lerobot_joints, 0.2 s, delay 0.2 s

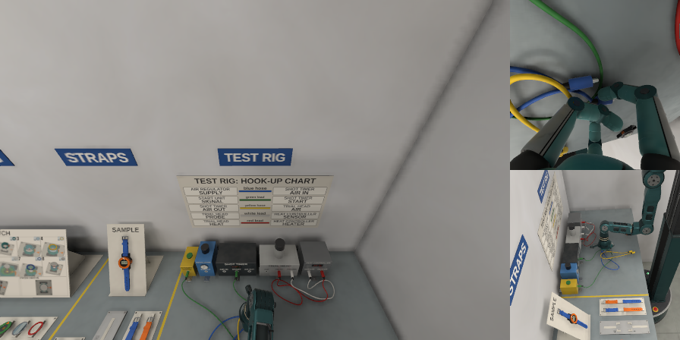R joints 5 -7 104 19 -92 103, 330 -33 800, -9 -33 -94, -26 -90 35, 22, tips 0 30 106, 12 7 137, -12 7 136. Torso joints 753. Base. Head 0 33. Camera 119 0 1668, 84 0 -55, 0 -100 0
{"j1.pos": 4.6, "j2.pos": -7.4, "j3.pos": 104.2, "j4.pos": 19.4, "j5.pos": -92.5, "j6.pos": 103.1, "grip.pos": 15, "thumb_x.pos": 0.0, "thumb_y.pos": 29.6, "thumb_z.pos": 106.3, "index_x.pos": 12.2, "index_y.pos": 7.1, "index_z.pos": 136.8, "middle_x.pos": -12.3, "middle_y.pos": 7.1, "middle_z.pos": 136.0, "t1.pos": 752.9, "forward.pos": 0.0, "left.pos": 0.0, "turn_left.pos": 0.0, "pan.pos": 0.0, "tilt.pos": 33.2}

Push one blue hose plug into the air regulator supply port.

{"j1.pos": 2.4, "j2.pos": -7.2, "j3.pos": 105.8, "j4.pos": 16.7, "j5.pos": -93.8, "j6.pos": 106.0, "grip.pos": 5, "thumb_x.pos": 0.0, "thumb_y.pos": 29.9, "thumb_z.pos": 106.9, "index_x.pos": -1.8, "index_y.pos": 0.1, "index_z.pos": 126.7, "middle_x.pos": 0.7, "middle_y.pos": -0.9, "middle_z.pos": 126.9, "t1.pos": 752.9, "forward.pos": 0.0, "left.pos": 0.0, "turn_left.pos": 0.0, "pan.pos": -0.1, "tilt.pos": 33.2}
